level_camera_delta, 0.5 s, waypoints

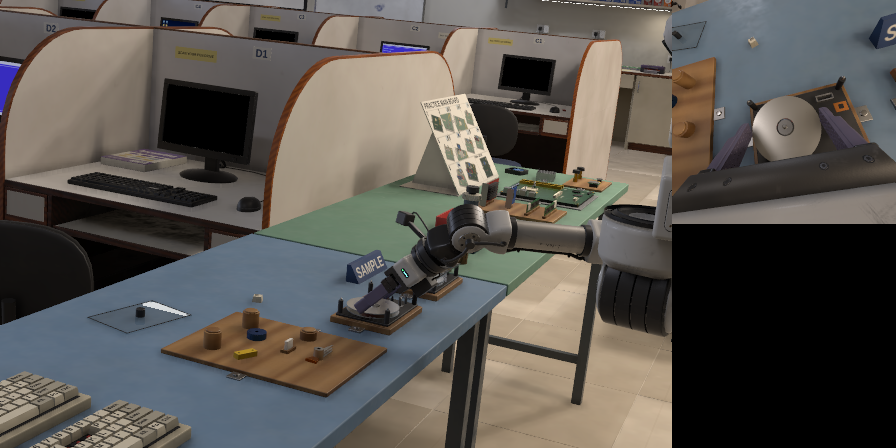R 114 536 1698, -63 71 32, 46 0 89, 94. Camera 578, 2 23 97, 100 -8 0

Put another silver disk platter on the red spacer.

R500503500500500500492
